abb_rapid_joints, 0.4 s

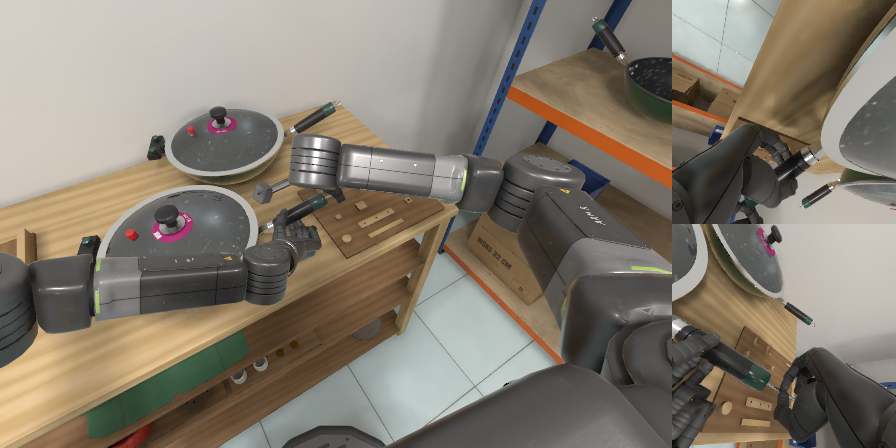R joints 64 36 -73 104 24 -101 58, 513 -222 154, -2 -41 -91, 99 -16 5, 0, tips 18 37 106, 19 52 108, 6 44 68, -10 41 61, -22 41 55. L joints 75 8 -112 92 8 -50 -53, 520 -111 105, 97 -25 -2, 13 44 89, 24, tips 15 -27 124, 24 -66 125, 7 -65 125, -10 -43 55, -22 -42 51. Torso joints 386. Base. Head -22 50. Camera 65 -31 633, 59 -24 -77, -38 -93 0
T_ROB_R: MoveAbsJ [64.1,36.1,-73.2,104.3,24.2,-101.3,58.4], vmax, fine, tool0;
T_ROB_R: g_MoveTo 0.0;
T_ROB_R: Set_thumb [17.6,37.2,106.3];
T_ROB_R: Set_index [19.5,52.1,108.1];
T_ROB_R: Set_middle [6.2,44.1,67.9];
T_ROB_R: Set_ring [-9.7,41.1,60.8];
T_ROB_R: Set_little [-21.7,40.5,55.0];
T_ROB_L: MoveAbsJ [75.0,7.5,-112.4,91.6,8.2,-50.4,-52.7], vmax, fine, tool0;
T_ROB_L: g_MoveTo 23.8;
T_ROB_L: Set_thumb [15.0,-26.8,124.1];
T_ROB_L: Set_index [23.7,-66.0,125.5];
T_ROB_L: Set_middle [6.9,-65.2,125.3];
T_ROB_L: Set_ring [-10.0,-43.1,55.5];
T_ROB_L: Set_little [-21.9,-41.9,50.9];
Set_torso [385.5];
Set_base [0.0,0.0,0.0];
Set_head [-22.0,49.9];

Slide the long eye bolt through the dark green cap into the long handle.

T_ROB_R: MoveAbsJ [63.9,34.8,-73.5,103.5,23.6,-101.5,58.9], vmax, fine, tool0;
T_ROB_R: Set_thumb [17.8,38.9,105.4];
T_ROB_R: Set_index [19.4,50.4,107.2];
T_ROB_R: Set_middle [6.2,44.2,67.9];
T_ROB_R: Set_ring [-9.7,41.2,60.7];
T_ROB_R: Set_little [-21.5,40.5,54.9];
T_ROB_L: MoveAbsJ [75.0,7.6,-112.4,91.6,8.1,-50.3,-52.7], vmax, fine, tool0;
T_ROB_L: g_MoveTo 9.1;
T_ROB_L: Set_thumb [17.5,-42.8,119.5];
T_ROB_L: Set_index [23.4,-60.5,124.0];
T_ROB_L: Set_middle [5.9,-54.7,121.3];
T_ROB_L: Set_ring [-10.3,-42.6,55.6];
T_ROB_L: Set_little [-21.5,-41.9,50.9];
Set_base [0.0,0.1,0.0];
